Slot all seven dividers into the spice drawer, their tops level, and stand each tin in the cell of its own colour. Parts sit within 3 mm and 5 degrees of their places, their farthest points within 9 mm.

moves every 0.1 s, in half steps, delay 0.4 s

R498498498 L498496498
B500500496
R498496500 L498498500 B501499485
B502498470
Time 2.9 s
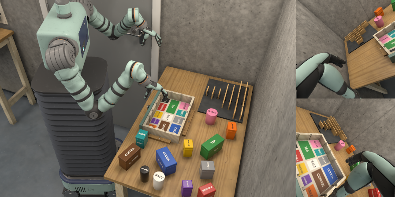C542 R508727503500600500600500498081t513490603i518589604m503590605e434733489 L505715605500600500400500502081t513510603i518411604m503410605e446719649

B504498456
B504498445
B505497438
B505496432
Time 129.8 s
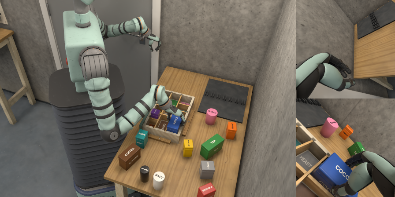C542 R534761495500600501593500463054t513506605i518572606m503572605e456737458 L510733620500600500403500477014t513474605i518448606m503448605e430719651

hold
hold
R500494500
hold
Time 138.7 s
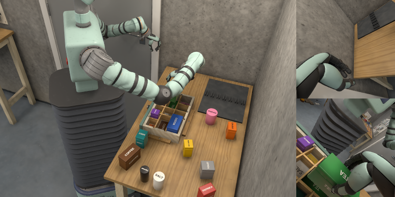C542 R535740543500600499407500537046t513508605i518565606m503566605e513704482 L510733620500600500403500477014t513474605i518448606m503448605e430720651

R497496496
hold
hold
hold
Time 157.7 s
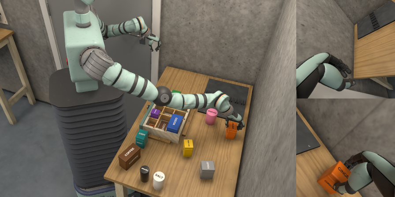C542 R607764489500600500598500480040t513514604i518566605m504567605e513703480 L510733620500600500403500477014t513474605i518448606m503448605e430720651

Rt501513498
hold
R496496501
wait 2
R496474501
R496450501
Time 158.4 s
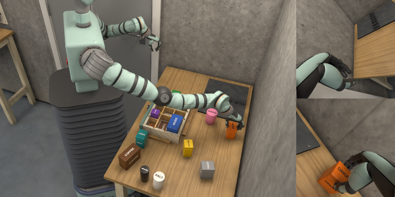C542 R607764489500600500598500480038t513515604i518565605m504565605e513703480 L510733620500600500403500477014t513474605i518448606m503448605e430720651

R496430499
R494416499
R478416501
R456426505500498500500
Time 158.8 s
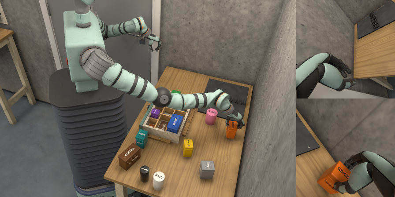C542 R607761489500600500598500480038t513515604i518565605m504565605e512704479 L511733620500600500403500477014t513474605i518448606m503448605e430720651

R428452507500482500500
R404476509500460500500e439558449
R398490508500434500500
R402498509500412502500
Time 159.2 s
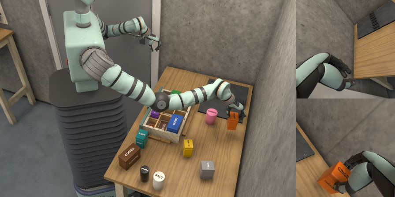C542 R604744490500600500598500480038t513515604i518565605m504565605e510707475 L510733620500600500403500477014t513474605i518448606m503448605e430720651

R406500509501402504500
R410500508501400504500
R412500510500400502500
R412498510502400502500e484492464
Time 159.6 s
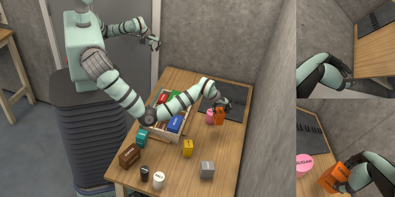C542 R584739492501600499598499518038t513515604i518565605m504565605e497718464 L510733620500600500403500477014t513474605i518448606m503448605e430719651

R412498510503400504500e494488473
R410498510501400504500e502482475
R410498510500400502500e507480479
R412498510500400502500e511476482
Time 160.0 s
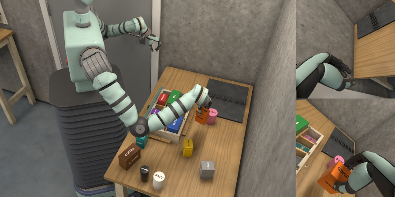C542 R564740494501600499559501581038t513515604i518565605m504565605e489720450 L511733620500600500403500477014t513474605i518448606m503448605e430719651

R412498510501400504500e518472483
R410498510501400504500e520470487
R408498510501402504500e519472489
R405496511500408502500e520466485
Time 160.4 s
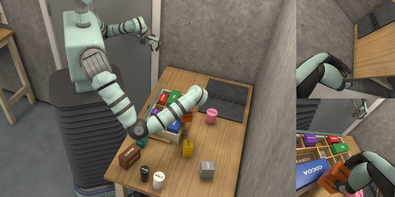C542 R545740496502600499486501599038t513515604i518565605m504565605e487717444 L510733620500600500403500477014t513474605i518448606m503448605e430720651

R400498510500430502500e509472478
R400498510501454504500
R416498509501476504500
R442498505
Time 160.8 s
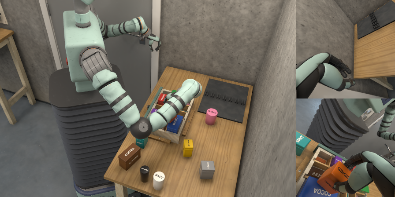C542 R525740498502600500422502563038t513515604i518565605m504565605e490711441 L511733620500600500403500477014t513474605i518448606m503448605e430719651

R468498503
R490498502
hold
hold
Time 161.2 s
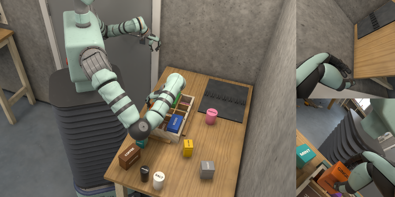C542 R506740500501600500407501537038t513515604i518565605m504565605e489708436 L510733620500600500403500477014t513474605i518448606m503448605e430720651

hold
hold
R498506500
R498516500498502502500
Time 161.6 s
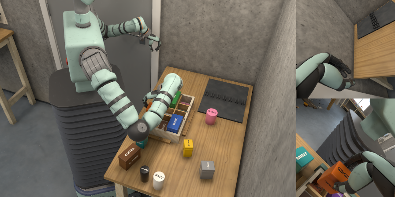C542 R504740501500600500407500537038t513515604i518565605m504565605e488709436 L511733620500600500403500477014t513474605i518448606m503448605e430720651

R498524500
R500530500500502502500
R500536500e480528513
R498544498e476532518
R498546500500500500500e478532518
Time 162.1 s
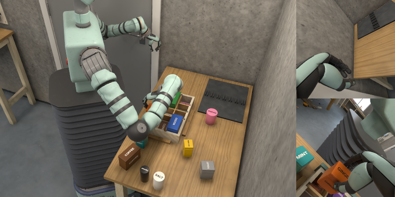C542 R504742501499600500407500538038t513515604i518565605m504565605e487710436 L510733620500600500403500477014t513474605i518448606m503448605e430720651

R498546500e478530518
R498540500t502514498i499491499m500496500e480526515
R498530500
R498516498
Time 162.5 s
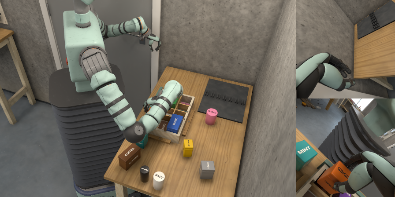C542 R504751501498600500408498538038t513515604i518565605m504565605e483715439 L511733620500600500403500477014t513474605i518448606m503448605e430719651

R498502498
hold
hold
R498498500
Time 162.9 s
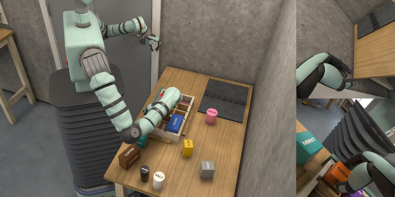C542 R504761501498600500408498538038t513515605i518565605m504565605e479721442 L510733620500600500403500477014t513474605i518448606m503448605e430720651

R498502500502500498500t501510498i499493499m500497499
R498500500t500503500i500498500m500499500
Rt500499500i500501500m500501500
R500496500t500499500i500502500m500502500
R500494500t500499500i500502500m500502500
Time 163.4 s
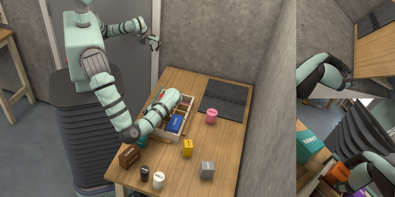C542 R504762501498600500408498538038t514515605i518565606m504565605e478722442 L510733620500600500403500477014t513474605i518448606m503448605e430719651

R498480500t500498500i500502500m500503500
R495462497498500502500t500494500i500505500m500505500
R489454481t499494500i500504500m500504500
R478456463t499497500i500501500m500501500
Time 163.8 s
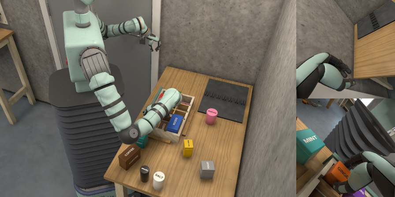C542 R504762501499600500408499538041t514513605i517567606m504567605e478722442 L510733620500600500403500477014t513474605i518448606m503448605e430720651

R466470441500500498500t499494500i500505500m500505500e463474447
R460488425t499494500i500505500e438480443
R457500422e429482448
R460508427500500498500e430484456
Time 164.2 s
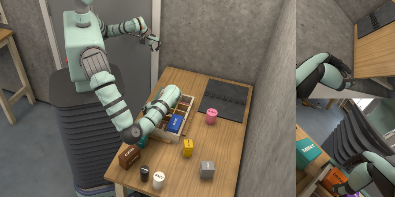C542 R503755499498600500408498538049t514509605i517571606m504571605e480717438 L511733620500600500403500477014t513474605i518448606m503448605e430720651

R470518448e445494474
R483522470e466504491
R492512487e484504501
hold
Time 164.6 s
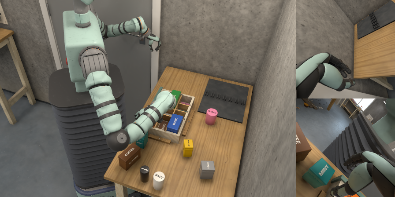C542 R494752482500600500408500539060t512503605i518575606m504575605e468712426 L510733620500600500403500477014t513474605i518448606m503448605e430719651

hold
hold
R500514500
R500530502t500501500i500499500m500497500
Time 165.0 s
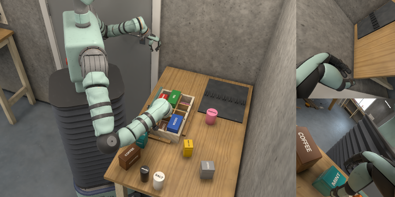C542 R491756476500600500408500539061t512502605i518576606m504576605e459712423 L510733620500600500403500476014t513474605i518448606m503448605e430720651

R500532502t500503500i500496500m500495500
R500528500
R498516500t500503500m500497500
Rt500503500i500497500
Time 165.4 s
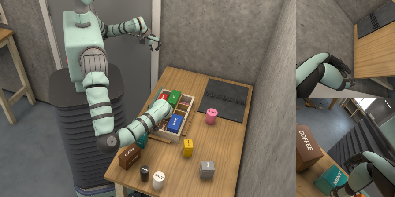C542 R491759476500600500408500539061t512502605i518576606m504576605e459713424 L510733620500600500403500477014t513474605i518448606m503448605e430719651

Rt500503500
Rt500503500i500496500m500497500
Rt500503500i500496500m500495500
Rt500504500i500496500m500495500
